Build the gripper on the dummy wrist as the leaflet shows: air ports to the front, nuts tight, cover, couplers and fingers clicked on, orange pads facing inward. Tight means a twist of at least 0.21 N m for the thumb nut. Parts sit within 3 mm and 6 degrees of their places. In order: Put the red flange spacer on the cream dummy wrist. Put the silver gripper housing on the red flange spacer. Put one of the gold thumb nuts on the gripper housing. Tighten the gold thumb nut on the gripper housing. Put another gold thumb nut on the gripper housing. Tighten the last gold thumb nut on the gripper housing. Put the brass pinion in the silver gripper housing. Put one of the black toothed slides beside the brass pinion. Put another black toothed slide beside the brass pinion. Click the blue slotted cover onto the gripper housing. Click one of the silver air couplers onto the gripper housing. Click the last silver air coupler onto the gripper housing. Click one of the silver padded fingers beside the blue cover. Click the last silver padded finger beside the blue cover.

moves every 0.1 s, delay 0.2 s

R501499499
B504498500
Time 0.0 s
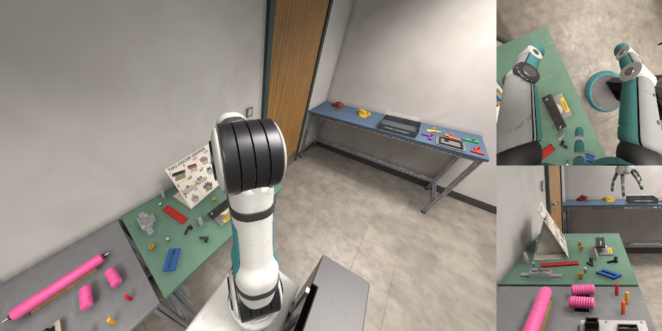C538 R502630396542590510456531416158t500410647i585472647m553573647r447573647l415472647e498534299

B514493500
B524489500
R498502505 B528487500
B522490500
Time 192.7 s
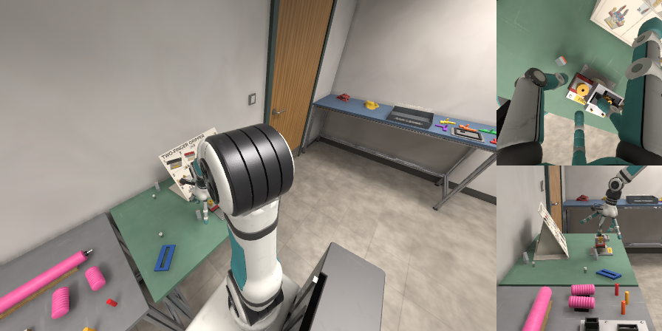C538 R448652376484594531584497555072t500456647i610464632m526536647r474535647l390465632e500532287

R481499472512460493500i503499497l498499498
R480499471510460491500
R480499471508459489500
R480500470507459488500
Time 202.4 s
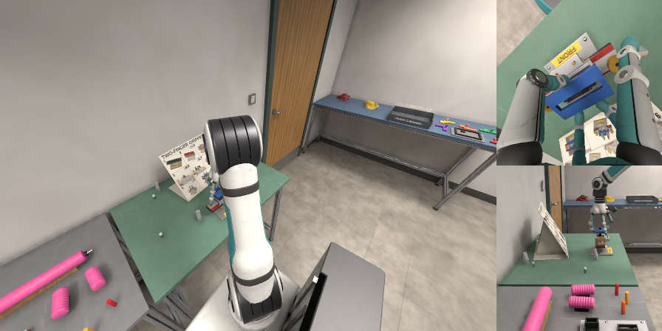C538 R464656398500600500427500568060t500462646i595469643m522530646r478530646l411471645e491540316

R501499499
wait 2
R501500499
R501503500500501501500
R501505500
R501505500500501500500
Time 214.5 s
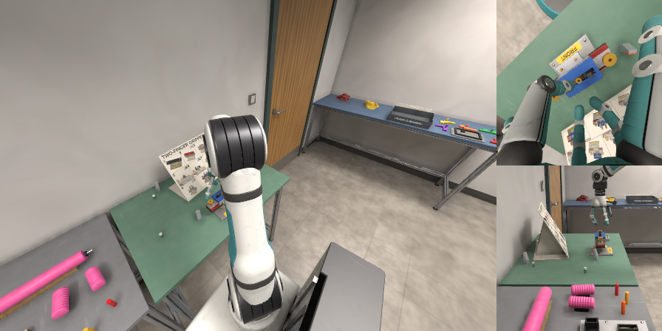C538 R465646398500600500427500568036t500474647i613463629m515521646r485521647l387464629e493538312

B524490500
B534486500
B539485500
B537486500
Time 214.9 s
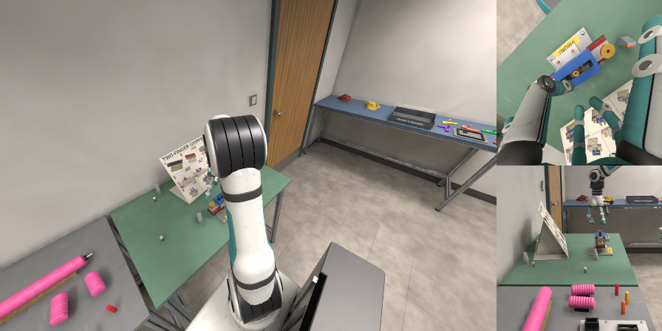C538 R464646398500600500427500568036t500474647i613463629m515521646r485521647l387464629e492538313

B528489500
B515494500
hold
hold
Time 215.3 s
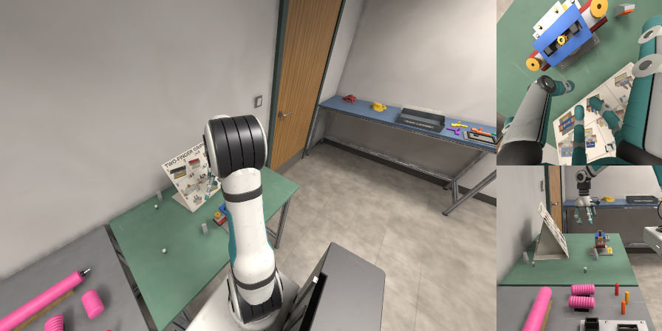C539 R465647397500600500427500568036t500474647i613463629m515521646r485521647l387464629e494538310

R500499499
hold
hold
hold
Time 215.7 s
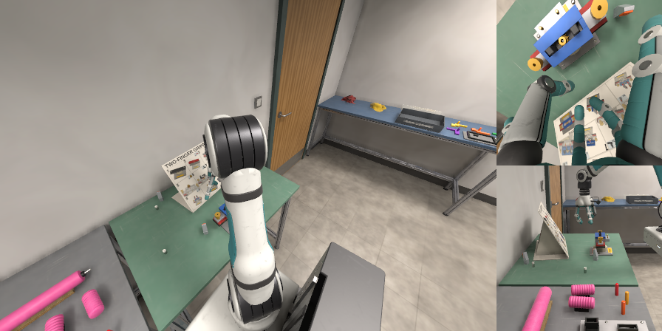C538 R465646398500600500427500568036t500474647i613463629m515521646r485521647l387464629e493538312

hold
R500498499
R494495497503500501500
R485492494507500502500
R471498489513501505500
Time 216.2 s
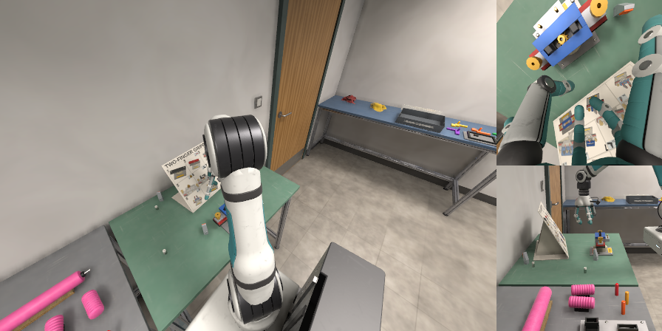C538 R464646398500600500427500568036t500474647i613463629m515521646r485521647l387464629e493537311

R458506485518502508500
R453512481518504511500
R453515478516508513500
R456518475511514516500
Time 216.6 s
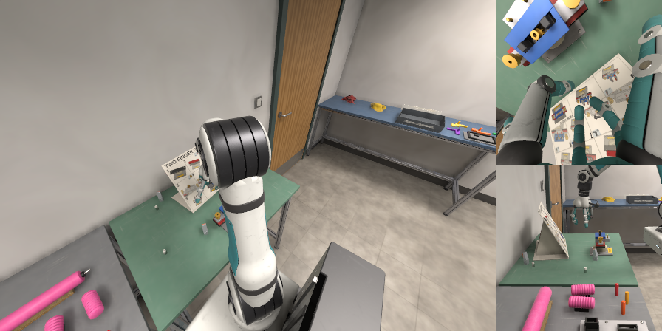C538 R449647394492597521430479568036t500474647i613463629m515521646r485521647l387464629e493534301

R458520472506517517500
R461519473501518517500
R462517474498519517500
R459514478495518515500
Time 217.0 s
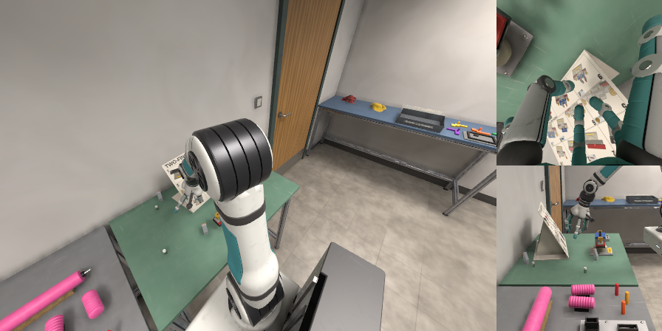C538 R430655384478590538452456576036t500474647i613463629m515521646r485521647l387464629e491534298

R454510481492515513500
R449506487491511511500
R446502493491508508500
R447504502492506506500
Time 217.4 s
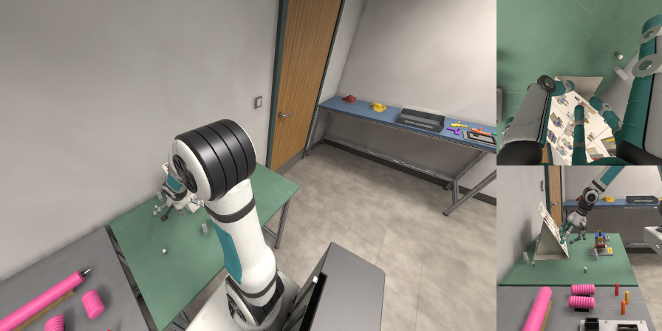C538 R411660375469588537482456588036t500474647i613463629m515521646r485521647l387464629e483536301

R450509510495504506500
R458515519499502506500
R467519525502500506500
R477517523503499505500
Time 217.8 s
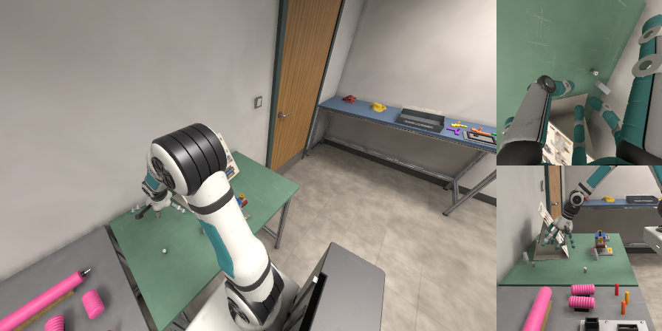C538 R388663377464588532493463593036t500474647i613463629m515521646r485521647l387464629e469543310

R487512517503499504500
R495506510
hold
hold
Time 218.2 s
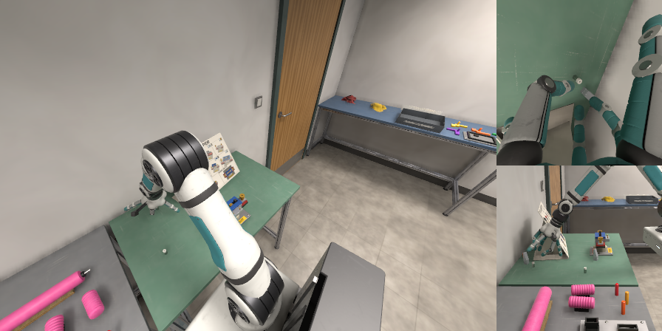C538 R379670386459584535495460592036t500474647i613463629m515521646r485521647l387464629e463549316

hold
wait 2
R502499501
hold
hold
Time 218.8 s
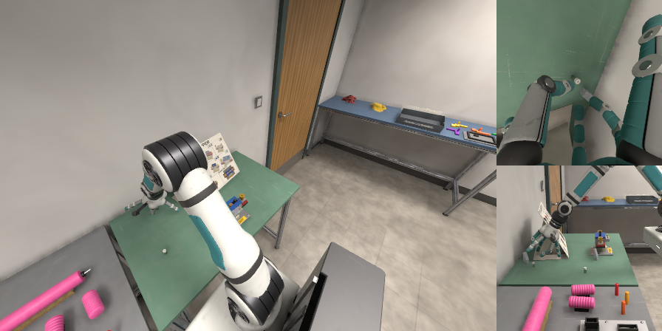C538 R379670386459584535495460591036t500474647i613463629m515521646r485521647l387464629e463549316

hold
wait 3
R499501501497500497500t500504500m498497500r502497500
R497503503494500494500t500506500m497496500r503496500
R495505506492500490500r503496500
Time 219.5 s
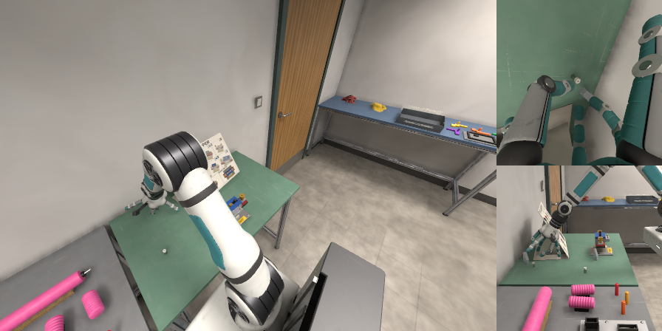C538 R379670387460585533494461592035t500475647i613463629m515521647r485521647l387464629e462549316

R493507507489500486500t500503499i499500501m499498499r502498499l501500501
R491508508487500485500t500508496i496501504m496494497r504494497l504501504
R491509508487500484500t500500499i500499500m499499500r501499500l500499500
R492509508487500484500t500498501i501500499m500500501r500500501l500500499
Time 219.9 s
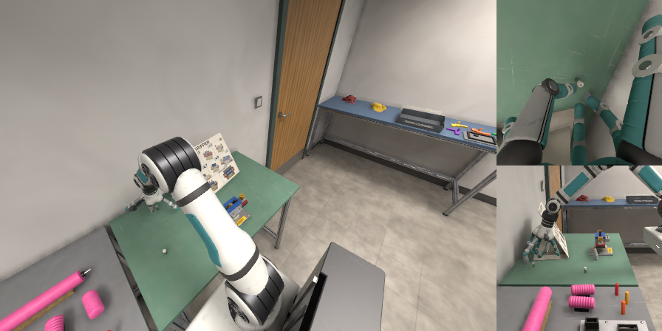C538 R376674389477595519489478597024t500481646i612464630m512517646r488517646l388464630e455557322

R493509507488500486500
R495513505491500490500l499500499
R498516502494500494500i502499498
R500514500
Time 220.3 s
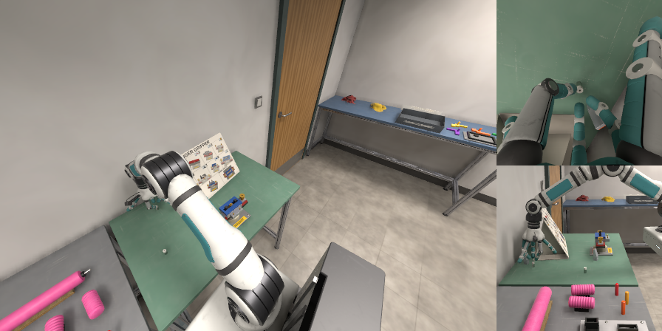C538 R373680391499600501486499599025t500480646i611464631m512516646r488516647l387463629e446573330

R501510500
R501505500500500500500i501500499
hold
hold
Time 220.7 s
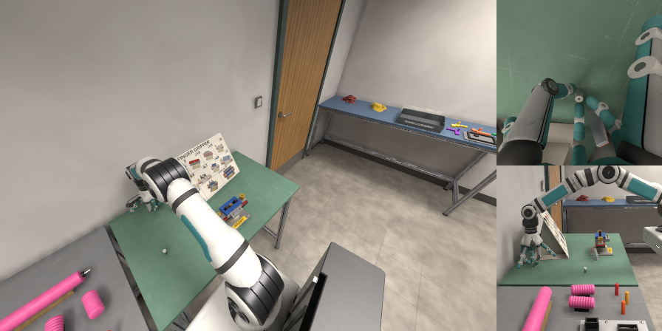C538 R373684391500600500486500599025t500479647i613463629m512516646r488516647l387463629e444578332

hold
Rt500503500m498497500r502497500
Rt500505500m497496500r503496500
Rt500505500r503496500
Rt500505500m497496500r503495500
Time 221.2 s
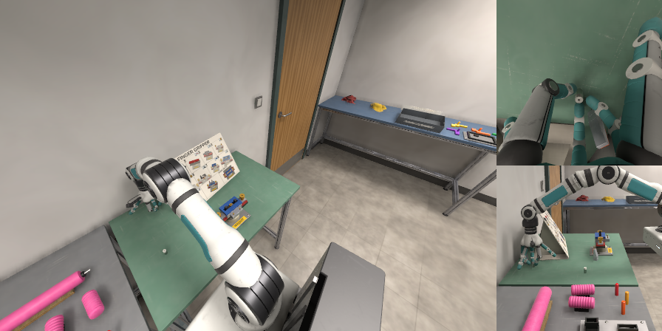C538 R373684391500600500486500599020t500482647i611464631m511515647r490515647l387463629e444578332

Rt500505500m497496500r503495500
Rt500505500m497496500r503495500
Rt500501500m497495500r501499500
Rt500508495i501500499m496494496r505494495l502501502
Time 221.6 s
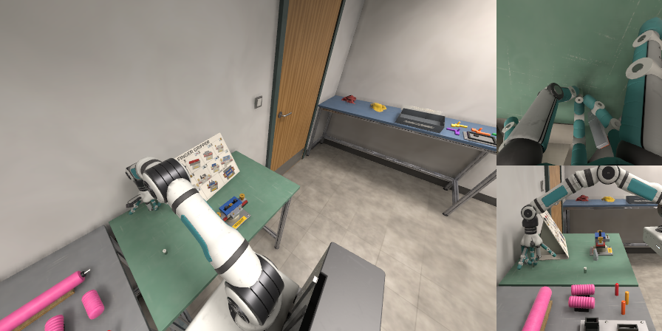C538 R373684391500600500486500599011t500487647i611464631m508511647r492511648l387463629e444578332

Rt500515490i498501502m492489491r509488490l506502505
Rt500516489i494502505m491489490r509488490
Rt500514491i493502506m492490492r508489492l506502505
Ri493502506l506502505
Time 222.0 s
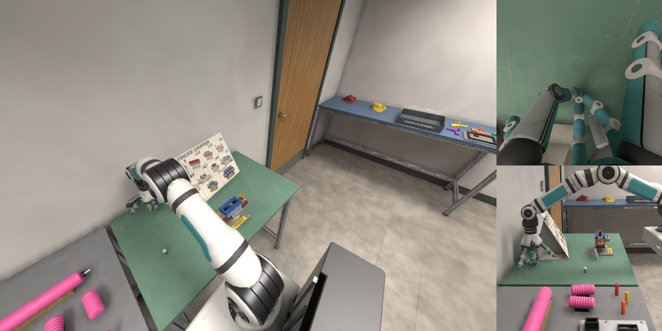C538 R373684391500600500486500599007t500488646i609465633m507509646r493510646l392465633e444578332

Ri494502505l506502505
Rl506502504
Rl506502504
R501494500l507502504
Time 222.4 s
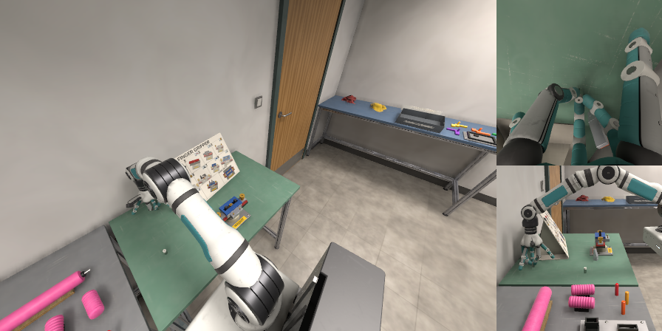C538 R373684391500600500486500599007t500488646i600468640m507509646r493510646l399467639e444578332

R501486500l507502504
R503479499501501501500l507502504
R505475497502502502500l506502503
R510475492504504505500
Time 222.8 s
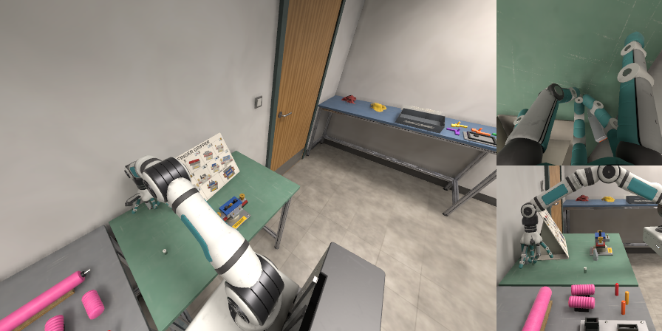C538 R373679391500600500486500599007t500488646i599468641m507509646r493510646l406469643e445575331

R516477486508508509500
R522478482510510511500
R525477479510511513500t500514491m491490492r507488492l501500501
R528476477510512515500
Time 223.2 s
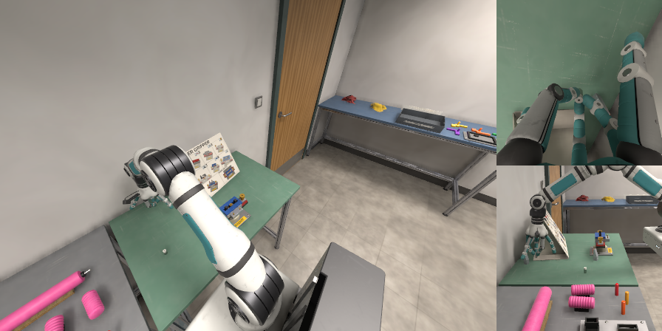C538 R379669386488599511497488599007t500488646i599468641m507509646r493510646l410471644e455558322

R534477477510513515500t500515490m491489491r508487491
R542480480508512513500t500517489m490487490r510486490
R548486484506511510500t500519487m490486488r511484488
R552491489504510506500
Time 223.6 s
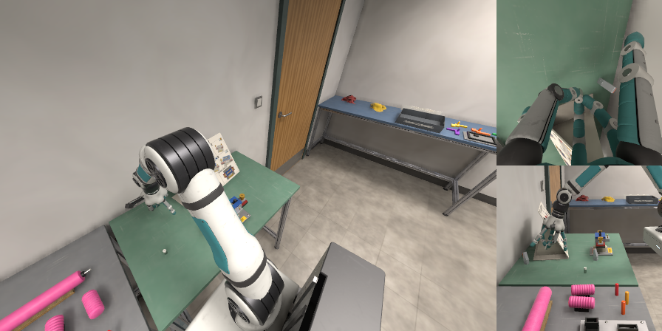C538 R392660378471591529519476595007t500488646i599468641m506509646r493509646l410471645e473541308

R553494492501509502500m490486489
R553494494499509500500
R553492495498511500500
R553490495496514500500
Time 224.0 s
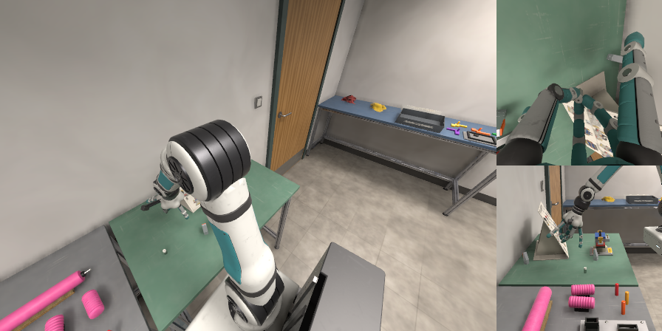C538 R414656374470588536534474590007t500489646i599468641m506509645r493509646l411471645e488534297

R552488495494516500500
R552487496493517499500
R552487496492518498500
R552489496490518497500
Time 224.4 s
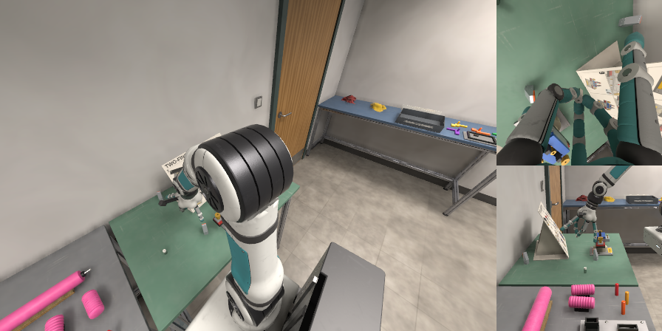C538 R437652372478591536554481582007t500489646i599468641m506509645r493509646l411471645e500532286

R552493497488518496500
R552497498486517494500
R552501498485516493500
R552503499483515493500
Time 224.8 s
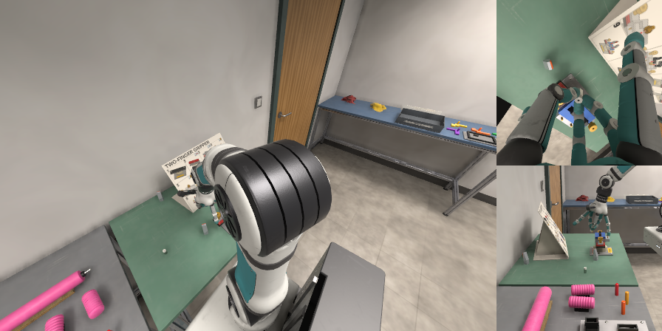C538 R459649370490597524573491567007t500489646i599468641m506509645r493509646l411471645e504532279

R546507499484513494500
R534512500488509496500
R521515500492505498500
R509515500
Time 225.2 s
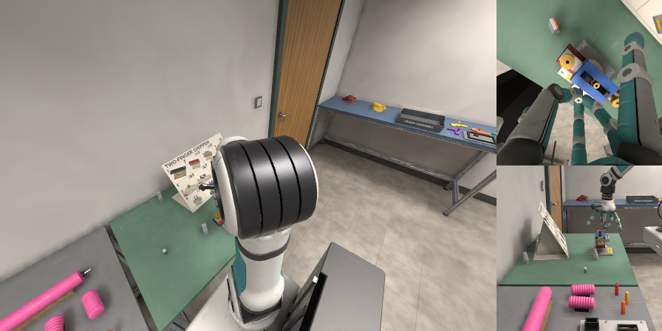C538 R479652368500600504584498554007t500489646i599468641m506509645r493509646l411471645e502532285

R502512500
R500506500500500499500
hold
hold
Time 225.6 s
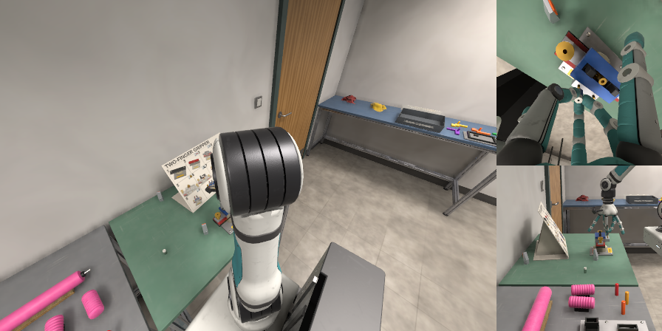C538 R481658368501600501585499552007t500489646i599468641m506509645r493509646l411471645e501532290

hold
hold
hold
Rm490487490r512484487
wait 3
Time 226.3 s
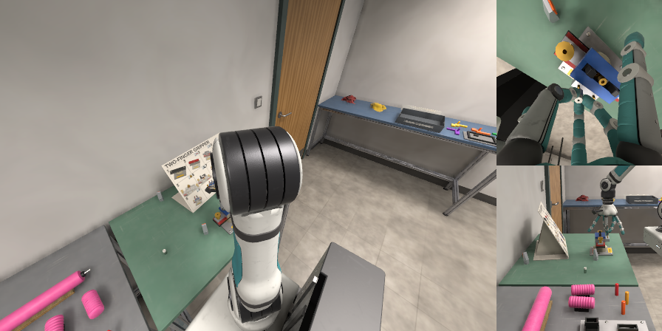C538 R481657368501600501585499552007t500489645i599468641m507509646r493509646l411471645e500532290

hold
hold
R499501500499500500500
R499503500498500499500
R499505501498500498500
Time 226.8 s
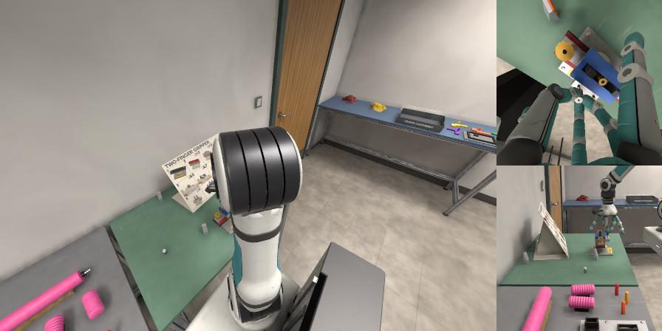C538 R481658368501600500585499552007t500489646i599468641m507509646r493509646l411471645e500532290

R500505501498500499500
R500505500
R501505499
R501505499
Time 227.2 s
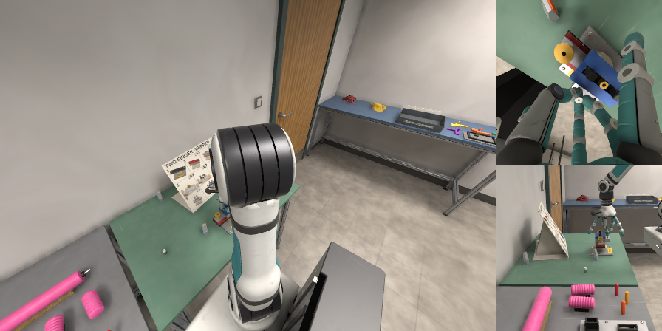C538 R481660368503600497585499552007t500489646i599468641m507509646r493509646l411471645e499533294

R500505500
R500503500
R500501500
hold
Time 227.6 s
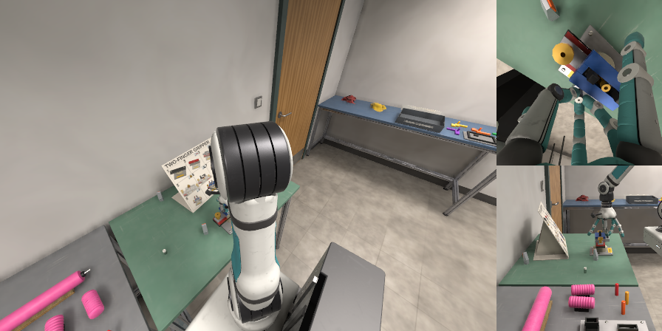C538 R481662368503600497585499552007t500489645i599468641m506509646r493509646l411471645e499533295

hold
R500502500
R500504500
R500506500t499518488r510483488
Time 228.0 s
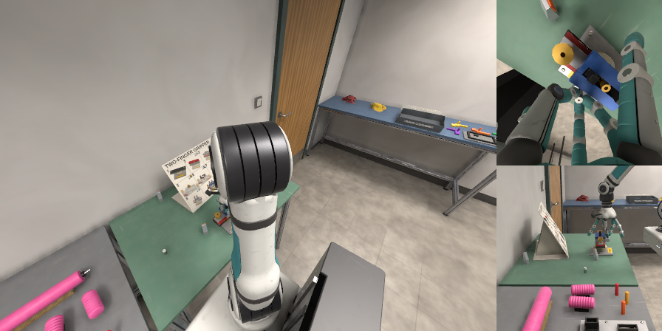C538 R480662368503600498585499552007t500489645i599468641m506509646r493509646l411471645e499533295

R500507500
hold
hold
R500504500t500519487m490486489r511485488
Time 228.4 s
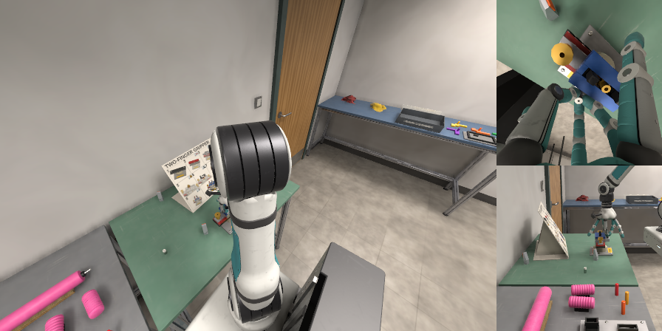C538 R480663368503600498585499552007t500489645i599468641m506509645r493509646l411471645e499533296

R500501500
R500499500
R500498500
R500498500
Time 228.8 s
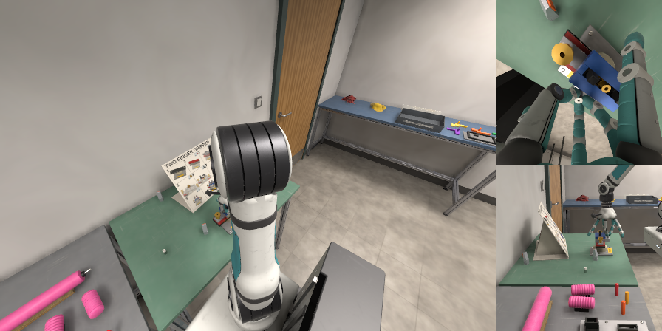C538 R481662368503600498585499552007t500489645i599468641m506509645r493510646l411471645e499533295

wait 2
Rt500510494i501500500m495492495r506492495
Rt500501500m500499500r500499500
Rt500499500m500501500r500501500
Rm500501499r500500499
Rt500500499i499500501r500500499
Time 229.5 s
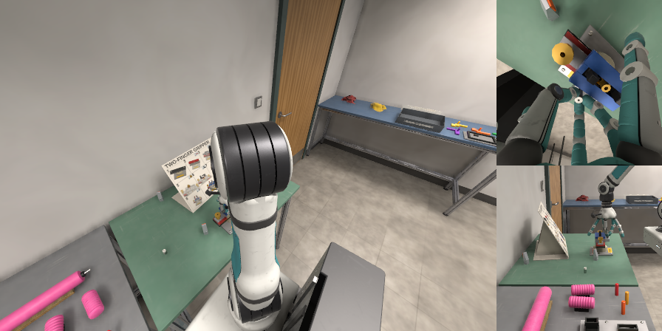C538 R481662368503600498585499552011t500487646i599468640m507511646r492511647l411471645e499533295

Rt500499499i500500501m500501499r500500499
Rt500497499m502502500r499502499
hold
Rt500499500
Rt500499500i505498496r499502500l492498496
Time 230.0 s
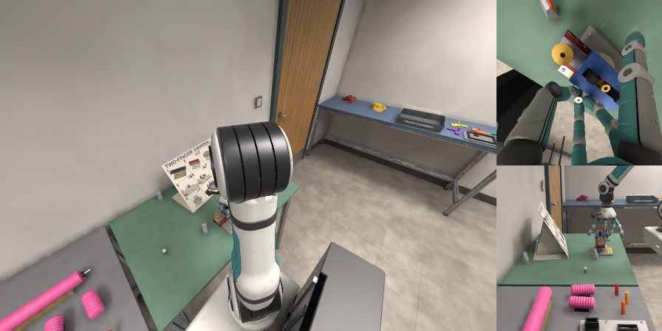C538 R480662368503600498585499552014t500485645i599468641m508512645r491512646l411471645e499533295

Rt500499501m501501500l487496492
Rt500498501i510496492m501501501r499501501l484495489
Ri509497493l485495489
Rm501501501l489496492
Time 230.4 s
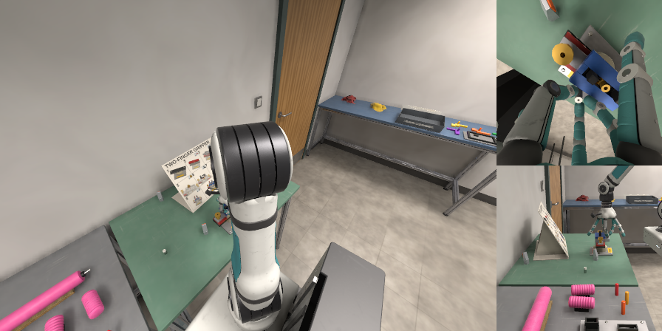C538 R481662368503600497585499552018t500483646i600467640m509513646r490514646l400467639e499533295

Rl494498495
R500495500t500497501i504499497m503504501r498502500l498499498
R499485499i504499497m504504501l498499498
R490479494503499501500i504499497m502503500l497499498
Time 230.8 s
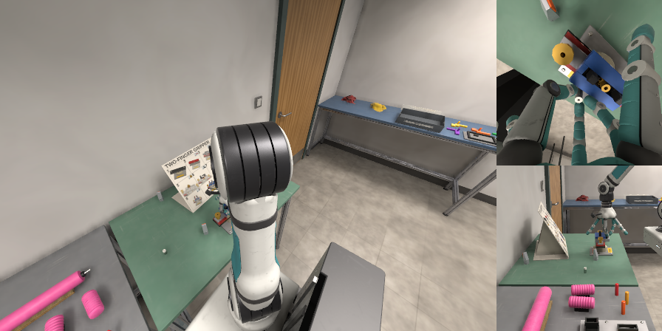C538 R480661368503600497585499552020t500482646i606465635m510514647r489515647l391464633e499533294

R476479485507499503500t500499500i504499496m501501500l496499496
R465483478510498505500i504499496l498500498
R459489475511498506500i503499497
R457494475509498507500i502499498m500499500
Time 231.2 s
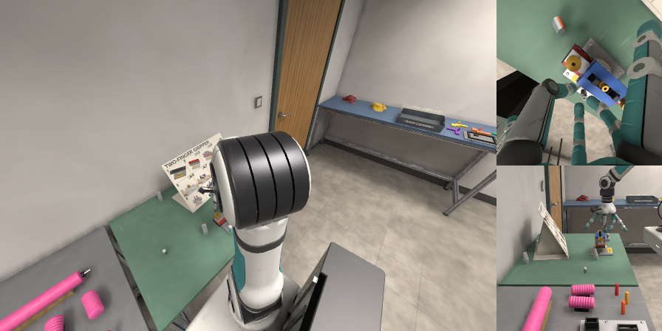C538 R471653363499600507584497554025t500480647i611464631m512517647r488517647l388464630e503532281

R456496475507498508500
R456497475505497509500
R456499475503497508500
R456501476501497507500
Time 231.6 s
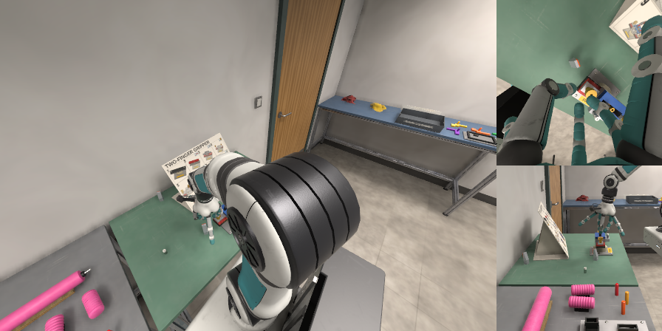C538 R452651352488598519583499556025t500480647i612464629m512516647r488517647l387464629e510533273

R455503476500497507500
R455505476500497508500
R455507475499497508500
R457510476499497508500
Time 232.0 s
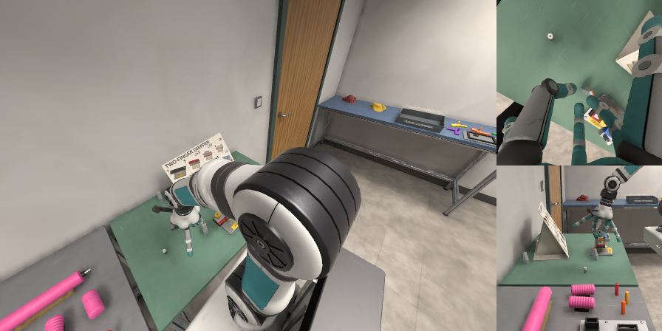C538 R432652342478595520580506560025t500480647i613464629m512516647r488517647l387464629e509532277

R459516477499497508500
R466523481499498506500
R477531488500499504500
R488531494500499503500
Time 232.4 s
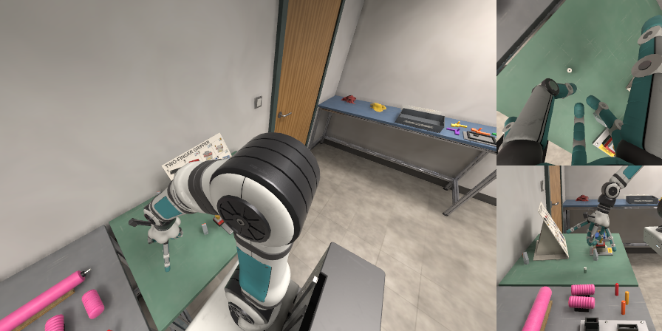C538 R414658332469593518577514563025t500480647i613464629m512516647r488517647l387464629e500532284

R496523498
R501512500
R502505500
hold
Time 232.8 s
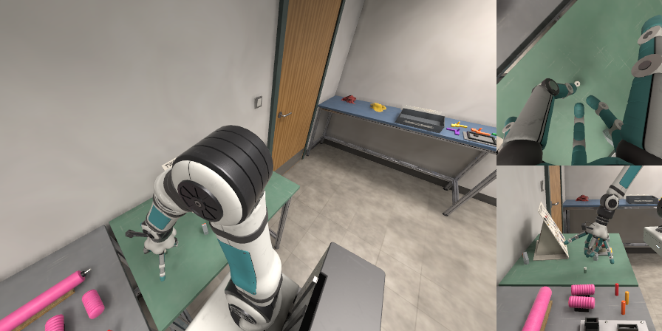C538 R411668330466592518576515563025t500480647i613464629m512516647r488517647l387464629e491533289

hold
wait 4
R499502502498500497500
R497506503496500493500
R494510504494500488500
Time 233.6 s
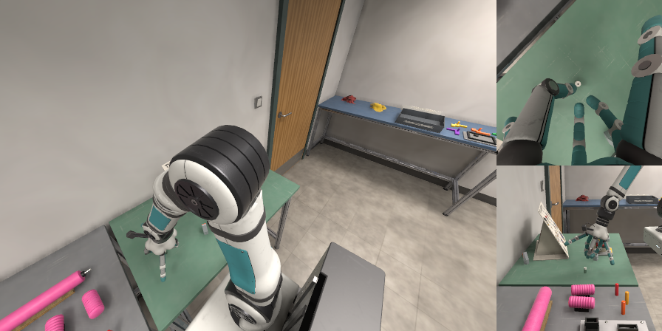C538 R411669330467593518576515563025t500480647i613464629m512516647r488517647l387464629e489533290

R493513505492500485500
R492514505491500483500
R492515505491500484500
R495517504494500489500
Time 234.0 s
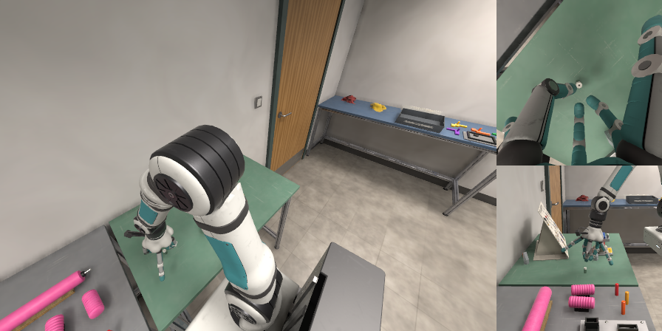C538 R409674332485598508578507562025t500480647i613464629m512516647r488517647l387464629e476537296

R498519502496500494500
R500515500
R501510500500500499500
R502504500
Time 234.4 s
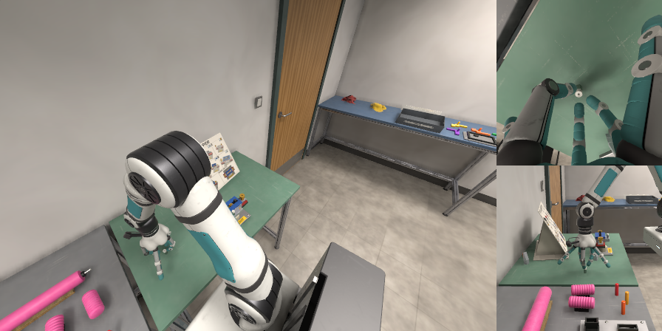C538 R407682332500600499579500562025t500480647i613464629m512516647r488517647l387464629e466543302

R501501500
hold
hold
Rt500502500m498499500r501498500
Rt500505500m497496500r503496500
